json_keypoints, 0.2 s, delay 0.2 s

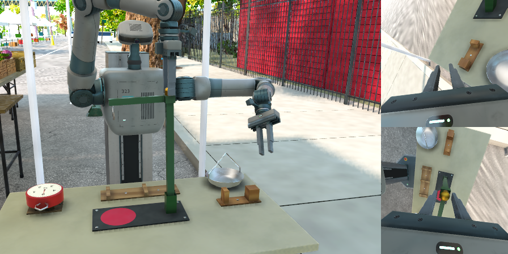R 544 15 457, 0 1 -100, 100 -5 -1, 46. L 545 421 202, 65 -28 -70, -72 -51 -47, 29. Base. Camera 1658 -341 641, -90 35 -26, 36 93 2
{"right": {"points": [544.5, 14.3, 576.8, 511.0, 17.0, 457.0, 576.9, 14.0, 456.6]}, "left": {"points": [466.3, 455.2, 286.7, 527.0, 408.8, 190.9, 562.7, 433.9, 214.1]}, "base": [0.0, 0.0, 0.000]}

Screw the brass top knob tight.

{"right": {"points": [545.4, 13.2, 577.2, 525.3, -12.0, 457.0, 565.0, 40.7, 457.4]}, "left": {"points": [466.8, 454.4, 287.0, 527.5, 408.1, 191.1, 563.1, 433.1, 214.3]}, "base": [0.0, -0.1, 0.000]}
